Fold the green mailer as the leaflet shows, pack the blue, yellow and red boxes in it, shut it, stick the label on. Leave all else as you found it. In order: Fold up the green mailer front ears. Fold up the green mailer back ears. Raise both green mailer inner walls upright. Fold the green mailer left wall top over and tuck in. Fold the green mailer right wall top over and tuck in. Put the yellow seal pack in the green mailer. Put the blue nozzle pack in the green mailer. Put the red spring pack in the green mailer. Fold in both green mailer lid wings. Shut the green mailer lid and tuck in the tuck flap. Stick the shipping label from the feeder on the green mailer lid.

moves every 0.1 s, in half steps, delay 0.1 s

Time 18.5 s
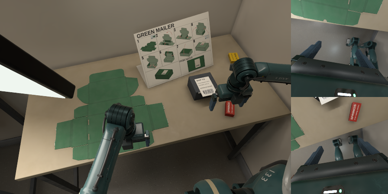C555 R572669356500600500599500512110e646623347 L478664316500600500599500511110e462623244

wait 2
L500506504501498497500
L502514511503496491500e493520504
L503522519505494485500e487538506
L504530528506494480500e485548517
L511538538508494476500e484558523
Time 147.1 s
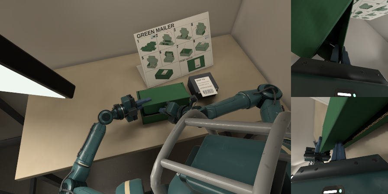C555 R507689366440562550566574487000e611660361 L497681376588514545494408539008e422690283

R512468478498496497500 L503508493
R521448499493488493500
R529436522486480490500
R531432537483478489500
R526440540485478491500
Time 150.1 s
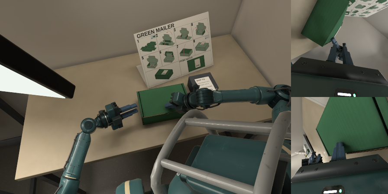C555 R514692374438572531574567491000e623657358 L481680367588512545495407535019e417688270

hold
hold
hold
L498502501
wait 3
R504470502499500498510 L495468503499500503500
R509440506498500501516 L487442509501502509497
R514436515500500507500 L471452514501506521500
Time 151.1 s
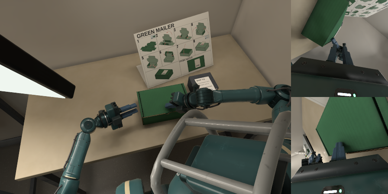C555 R514690374438573530574566490001e623656358 L480678367588513545495407536019e416687270

R520460520500498512519 L460484519502508529497
R526474526500498514500 L450500523501508535500
R530476528500500514505 L450506523501508535500
R544470538500498522500 L449506524502508537500
R557464551500498529500 L447506525502508537496
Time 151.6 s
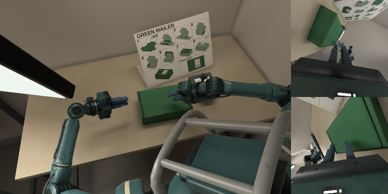C555 R520679380431566530567574491030e632654354 L470672372585535540522408533013e413678280

R570466560499498532500 L447504525502508537500
R570470560499498532500 L446504523502508537500
R572476560497498533500 L446504523502508537500
R575482561498498534500 L446504523502508537500
R577492560500498533500 L446504523501508535500
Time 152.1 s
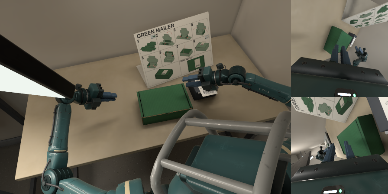C555 R538670395415545528544589490030e648657341 L456673379572560535553420528009e414670290

R577498560501498531500 L444504524501508535503
R575504556501496531500 L444504524502508537503
R570506552500496529500 L445502526502508537488
R545506533500498519500 L443502525502508537500
L443502525502508537500
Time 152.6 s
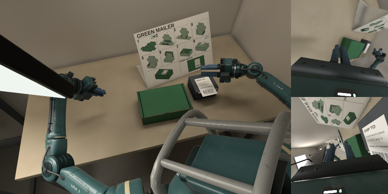C555 R558670410406520527518598490030e652666333 L441674385551580531578441522003e416661299

R499498498501500502500 L441502524502508537500
L447500525503508534500
L467500515502504522500
L489500505
hold
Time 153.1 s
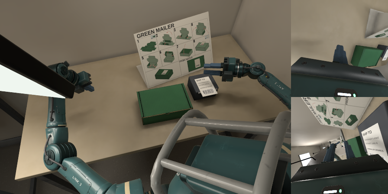C555 R561671412405516527514599491030e652668333 L428674391528591531593466514000e419654305

hold
hold
hold
R497500499
hold
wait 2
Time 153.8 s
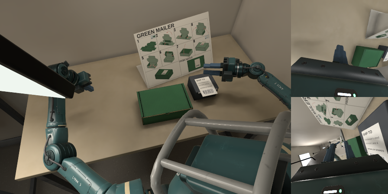C555 R560671411405516527515599491030e652668333 L428674391528591531593467515000e419654305

B499501497
B495504487
B488509472
B481514456
B476518444
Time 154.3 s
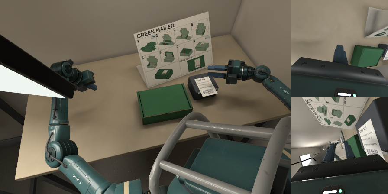C555 R567671407407516532514599490030e653668326 L433675394529591529594467510000e420654307

B473522435
L500500500498500501500 B471524429
B470525426
B469525426
B471524430
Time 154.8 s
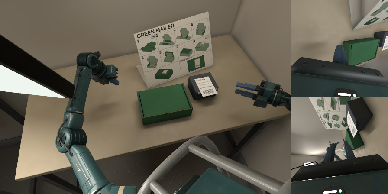C555 R593671379417516554511599487030e657668281 L460675399535591520593467486000e426654319

B473522435
B478518445
B482514457
B488509472
B495504487
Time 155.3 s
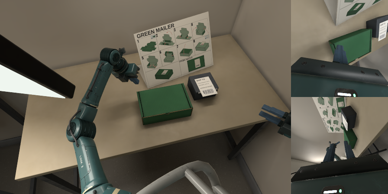C555 R608670351430516570508599485030e651668240 L482674398539591513589467468000e433654327

hold
hold
hold
hold
hold
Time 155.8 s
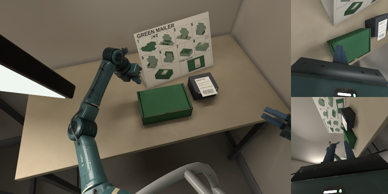C555 R609671350431516570508599485030e650668237 L484674399539591513588467467000e434654328

R474508529
R448516555
R433520570
R436518567
R435518569
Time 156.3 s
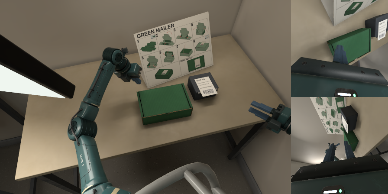C555 R598674361431516570508599485030e646671246 L484675399539591513588467467000e434654328

R436518570
R436518567
R440518562
R461512539e476498540
hold
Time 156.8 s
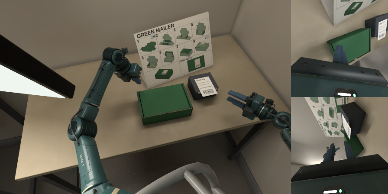C555 R582679379431517570508599485030e636675265 L484675399539591513588467467000e434654328

R503498501500502500500
hold
hold
R487536509
R473566520
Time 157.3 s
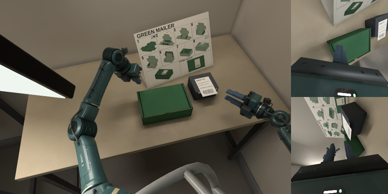C555 R582679379431516571508599485030e635674267 L484674399539591513588467467000e434654328

R464572526
R468548528500502500497
R470528527
R471514528
R470504531
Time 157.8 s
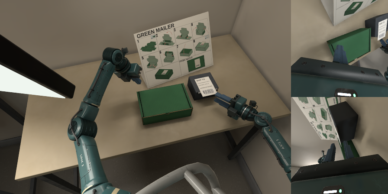C555 R573692386432517571508598485027e627682273 L484675399539591513588467467000e434654328

R474504529
R483502518
hold
hold
R500500500500500500486
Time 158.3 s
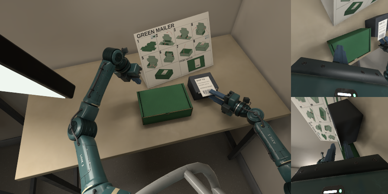C555 R568693391432517571508598485027e621682278 L484674399539591513588467467000e434654328

hold
hold
hold
R500500500500500500487
hold
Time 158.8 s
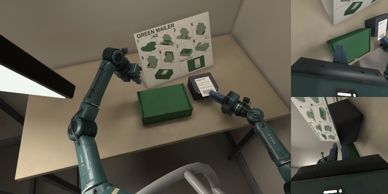C555 R568693391432517571508598485009e621682278 L484674399539591513588467467000e434654328

hold
hold
R502504499
R502498492
R504488481
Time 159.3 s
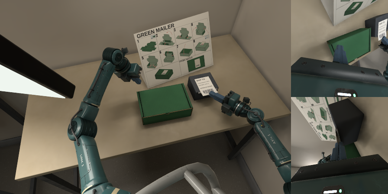C555 R568693391432516571507599485000e621682278 L484675399539591513588467467000e434654328

R507464467
R509440463
R507430462
R499434462
R459452474e523452499
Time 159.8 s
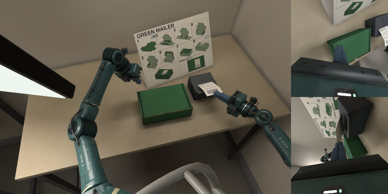C555 R570680383432517571508598485000e630676273 L484675399539591513588467467000e434654328

R415472486
R389484494498500501500
R389490494498502501500
R399494492
R412498490
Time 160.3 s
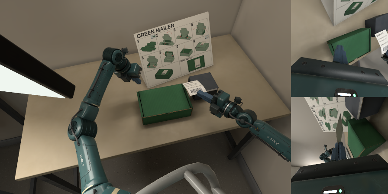C555 R547673379432516572508599485000e631659279 L484675399539591513588467467000e434654328

R419504493e438386547
R409508495e418418551
R404516495499502498500e413446547 L512502504
R419528496 L545506514
R445536495500502500500 L565508520500502500500
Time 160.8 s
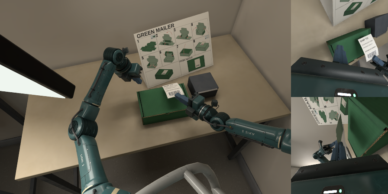C555 R523675378433517572508599485000e613633293 L486675399539591513588467467000e435654329

R473524496 L549504513
hold
hold
L500500500
R498506501500502500500 L513504499
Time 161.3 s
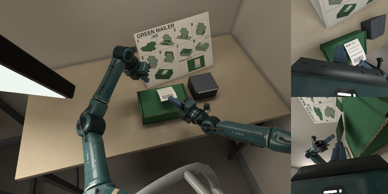C555 R518679377433516572508599485000e607634296 L494675401539591512588467466000e442653331

R494522499500508500500 L551514491
R492536495500512500500 L586524482
R496538491 L601528480
R500532488497504499500 L591530482
R502530489 L561538487
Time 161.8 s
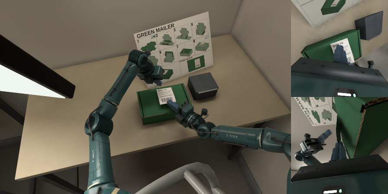C555 R517686376437516576507599484000e603634298 L511680398539591512588467466000e448656333

R501526490500500500500 L527542494
R500516493 L509538499
L504532500
L500526500
R498498501500500500510 L500524500e493506497
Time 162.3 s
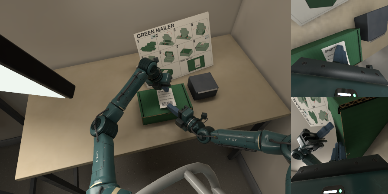C555 R517690374438517577507599484000e603637298 L517690396539591512588467466000e452661333

R498494501 L498516501
R502494496
R514498484
R524498470 L498514501
R530498466
